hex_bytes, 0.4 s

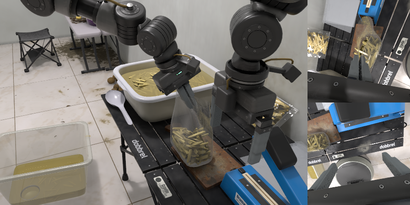R 156 343 431, 0 100 0, 40 0 -92, 110. L 103 401 655, 45 89 2, -80 42 -42, 3. Camera 612, 0 52 85, 100 -1 0

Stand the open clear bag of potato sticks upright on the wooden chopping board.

8008008008008008000008CC6BF9247FC7F37E7F40
